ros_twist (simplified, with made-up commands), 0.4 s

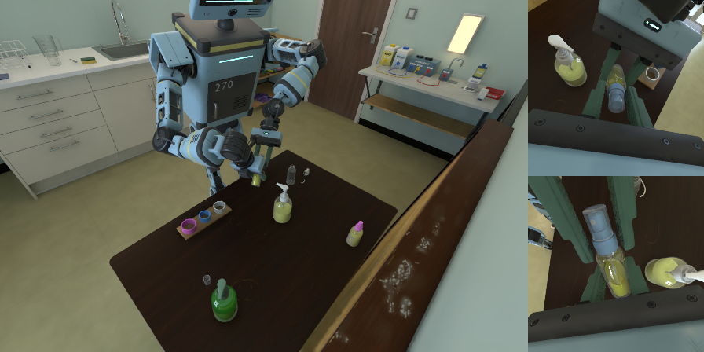R 543 -194 950, -4 51 -86, 89 41 21, 30. L 522 -170 990, 42 -61 -67, -84 -53 -5, 31. Base. Camera 1074 -636 1545, -57 50 -65, 63 77 4

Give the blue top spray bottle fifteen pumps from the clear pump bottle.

right_twist: {linear: {x: 0.000, y: 0.000, z: 0.000}, angular: {x: 0.00, y: 0.00, z: 0.00}}
right_gripper: {position: 0.021}
left_twist: {linear: {x: 0.000, y: -0.001, z: 0.000}, angular: {x: -0.46, y: 0.67, z: 0.73}}
left_gripper: {position: 0.031}
cmd_vel: {linear: {x: 0.000, y: 0.000}, angular: {z: 0.000}}
